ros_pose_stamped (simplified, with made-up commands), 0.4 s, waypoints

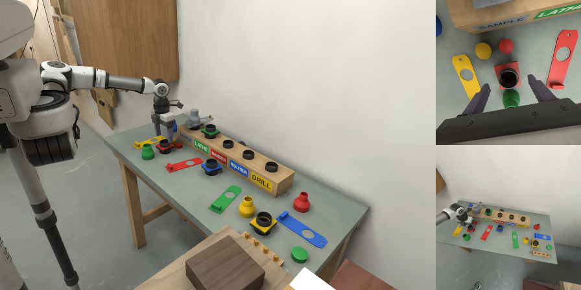R 573 409 78, 1 -1 -100, 43 -90 1, 80. Base. Camera 416 -662 640, 32 81 -49, 94 -35 3
pose: {position: {x: 0.5729, y: 0.4086, z: 0.0780}, orientation: {x: 0.975, y: 0.222, z: 0.002, w: 0.003}}
gripper: {position: 0.0802}
base: {forward: 0.0000, left: 0.0000, turn_left: 0.000}

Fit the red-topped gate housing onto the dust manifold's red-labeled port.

pose: {position: {x: 0.5740, y: 0.4075, z: 0.0217}, orientation: {x: 0.975, y: 0.220, z: 0.004, w: 0.001}}
